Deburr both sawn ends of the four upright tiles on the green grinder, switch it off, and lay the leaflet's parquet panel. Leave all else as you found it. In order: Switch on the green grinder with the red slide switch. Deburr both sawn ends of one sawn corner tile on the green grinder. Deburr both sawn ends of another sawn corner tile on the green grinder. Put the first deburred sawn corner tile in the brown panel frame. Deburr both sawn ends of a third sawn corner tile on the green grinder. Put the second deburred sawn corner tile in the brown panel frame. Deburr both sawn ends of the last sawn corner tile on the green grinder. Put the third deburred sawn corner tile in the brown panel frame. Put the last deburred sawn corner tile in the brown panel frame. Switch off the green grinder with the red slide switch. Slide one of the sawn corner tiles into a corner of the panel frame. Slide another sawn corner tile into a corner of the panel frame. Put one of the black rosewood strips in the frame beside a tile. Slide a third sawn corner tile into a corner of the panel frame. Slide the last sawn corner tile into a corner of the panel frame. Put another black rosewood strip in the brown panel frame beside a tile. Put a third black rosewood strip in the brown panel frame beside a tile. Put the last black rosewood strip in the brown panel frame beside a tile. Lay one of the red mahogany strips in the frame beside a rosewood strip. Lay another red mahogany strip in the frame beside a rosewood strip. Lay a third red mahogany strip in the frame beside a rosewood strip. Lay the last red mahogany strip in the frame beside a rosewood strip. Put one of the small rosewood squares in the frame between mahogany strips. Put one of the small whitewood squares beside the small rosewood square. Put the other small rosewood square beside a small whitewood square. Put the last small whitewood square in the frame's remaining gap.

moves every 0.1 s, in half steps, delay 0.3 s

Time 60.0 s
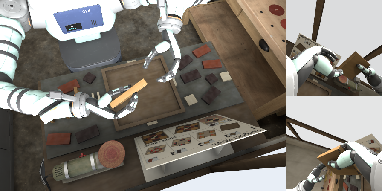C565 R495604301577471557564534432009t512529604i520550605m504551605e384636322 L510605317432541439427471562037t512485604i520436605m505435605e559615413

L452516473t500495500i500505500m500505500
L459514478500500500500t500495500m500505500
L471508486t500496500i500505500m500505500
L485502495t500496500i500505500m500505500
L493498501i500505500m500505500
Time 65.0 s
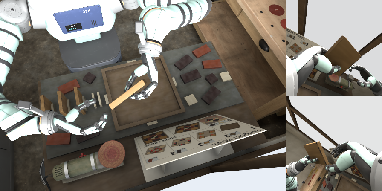C565 R471625301573514567567506426036t512515605i521564605m505564605e362647324 L495613306427536442432472567009t512473604i519451605m505451605e554620400

R394640606388426536500e425486533
R397620595408424532500e437484532
R409592579429432526500e450484528
R432562559452448519500e468486521
R460534536475466511500e482492510
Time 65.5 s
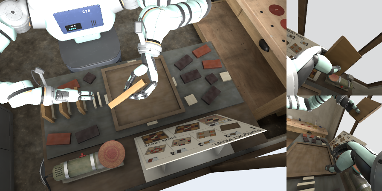C565 R444666329526592528597476491036t512515605i521564605m505564605e339644333 L495613306427536442432472567009t512473604i520451605m505451605e554620400

R484512515490484507500
hold
hold
R500496503
hold
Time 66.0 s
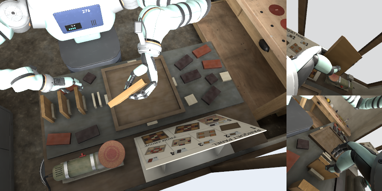C565 R431678338510599503595490529036t512515605i521564605m505564605e334642337 L495613305427536441432472567009t512473604i520451605m505451605e554620399

hold
hold
R503498503
hold
hold
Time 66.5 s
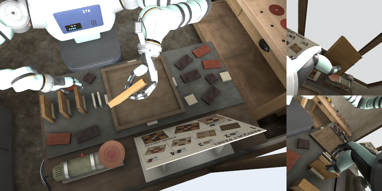C565 R431678338510599503595490529036t512515605i521564605m505564605e334641337 L495613305427536441432472567009t512473604i520451605m505451605e554620399

hold
hold
hold
hold
R499508501 L496506496502504490500
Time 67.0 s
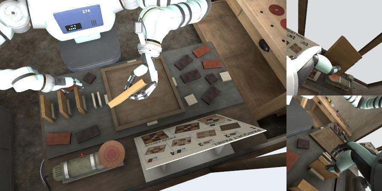C565 R432678339510599503595490529036t512515605i521564605m505564605e334642336 L495613305427536441432472567009t512473604i520451605m505451605e554620399

R499522501 L489518485504508478500
R499540501 L480534469508516461500
R499556501t500504500i499498500m500497500 L474550456511522447500
R500564503t500506500i499495500m500495500 L470558449513524437500
R499562501t500506500 L467562449512524433500
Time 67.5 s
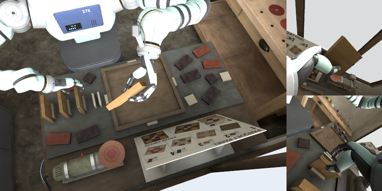C565 R432682338510599503595490529036t512515605i521564605m505564605e334645337 L493617303430546446432478570009t512473604i520451605m505451605e551620394

R500544503t500506500i500496500m500495500 L466562450514526431500
R498524504t500505500i500496500m500495500 L467564451514526431500
R498510504t500505500i500496500m500495500 L469566450516526434500t503485495
Rt500505500i500496500m500495500 L470568449522526437500
Rt500505500i500496500m500495500 L476574452527524449500
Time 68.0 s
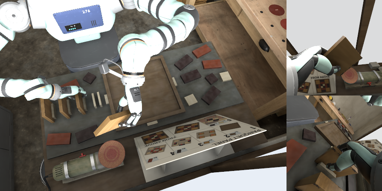C565 R432697338510599503595490529023t513522605i520559605m505558605e334653338 L486636289461587469446506584009t512473604i520451605m505451605e535619377

Rt500505500i500496500m500495500 L483578457530520465500
Ri500496500m500499500 L492570467531512486500
R503496503t500500499i500496500m500500499 L501556477528504502500
Rt500504499i501500500m500498499 L503534489521500505500
Rt501510497i500498499m500495498 L503514497511500503500
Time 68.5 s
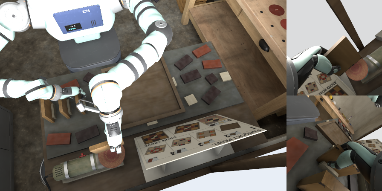C565 R431698338510599503595490529012t513528605i520553605m506552606e334653338 L481657276499600498470501595009t513473604i520451605m505451605e510624363

Rt501516495i499495498m499492498 L501500501504500502500
Rt501518493i498492497m499491496 L501496504
Rm499491496
hold
R501484501
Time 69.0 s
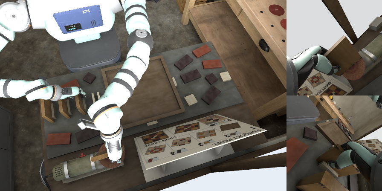C565 R431698338510599503595490529009t513530605i520552605m505551606e334653338 L481664274496599513471487595009t513473604i520451605m505451605e500626361

R501468501
R501448504
R501432504
R500440503 L503496506
R500460503
